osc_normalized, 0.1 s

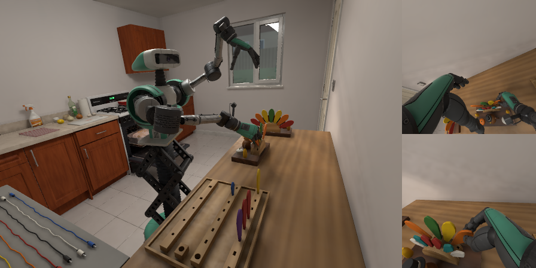R 550 -62 1038, 30 60 -74, 93 -37 7, 0, tips 14 37 124, 24 52 126, 7 53 125, -10 43 56, -22 41 51. L 490 -40 1394, 0 0 -100, -100 0 0, 96, tips 15 12 123, 21 -106 124, 4 -106 125, -13 -107 122, -28 -104 102. Base. Camera 518 -1033 1402, -25 91 -33, 97 24 -8

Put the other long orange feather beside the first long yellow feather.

[0.001, 0.000, -0.006, 0.013, 0.010, -0.014, 1.00, 0.000, 0.000, 0.000, 0.000, 0.000, 0.000, 0.000, 0.000, 0.000, 0.000, 0.000, 0.000, 0.000, 0.000, 0.000, 0.000, 0.000, 0.000, 0.000, 0.000, 0.000, -1.00, 0.000, 0.000, 0.000, 0.000, 0.000, 0.000, 0.000, 0.000, 0.000, 0.000, 0.000, 0.000, 0.000, 0.000, 0.000, 0.000, 0.000, 0.000]
